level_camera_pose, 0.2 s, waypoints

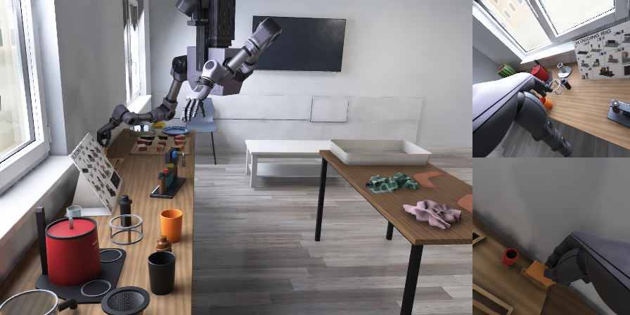R -755 636 2358, 0 100 0, -99 0 -16, 0, tips 15 41 124, 21 53 126, 5 53 125, -11 40 61, -27 38 55. L -173 337 1771, 0 100 0, 63 0 77, 96, tips 15 12 123, 26 -105 124, 5 -106 125, -16 -106 122, -40 -102 103. Base. Camera 743, 1 28 96, 100 -3 0
R311659839500600500401500484000t500500500i500500500m500500500r500500500l500500500 L457584693500600500563500577096t500500500i500500500m500500500r500500500l500500500 B500500500

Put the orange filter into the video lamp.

R314655838500600500407500462000t502514495i499490496m500494497r500501498l500500498
